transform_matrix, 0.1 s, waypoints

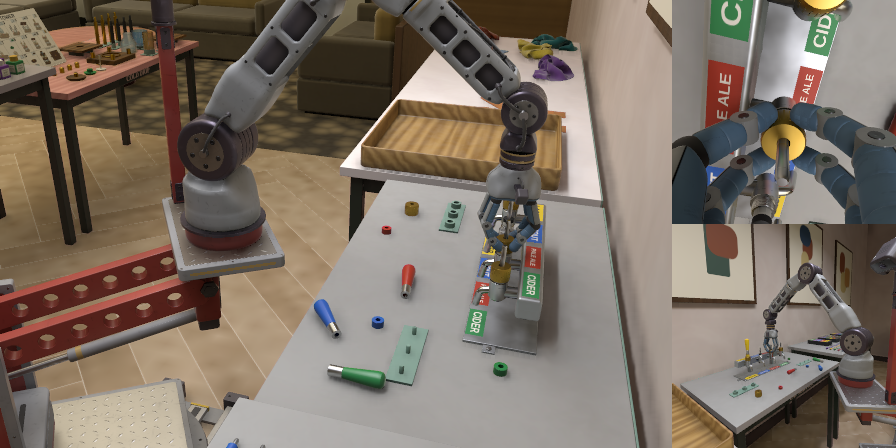R 781 -319 128, 0 0 -100, -93 36 0, 8, tips 20 -12 145, 18 13 146, -18 13 145, -18 -14 146. Base. Camera 130 -1254 700, 29 85 -45, 95 -31 2
matrix: -0.361 -0.933 0.003 0.781 -0.933 0.361 -0.003 -0.319 0.002 -0.004 -1.000 0.128; gripper: 0.008; thumb: 0.020 -0.012 0.145; index: 0.018 0.013 0.146; middle: -0.018 0.013 0.145; ring: -0.018 -0.014 0.146
base: 0.000 0.000 0.000

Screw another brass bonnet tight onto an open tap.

matrix: -0.328 -0.945 0.003 0.780 -0.945 0.328 -0.003 -0.318 0.002 -0.004 -1.000 0.128; gripper: 0.023; thumb: 0.019 -0.022 0.146; index: 0.018 0.023 0.146; middle: -0.018 0.022 0.145; ring: -0.018 -0.023 0.146
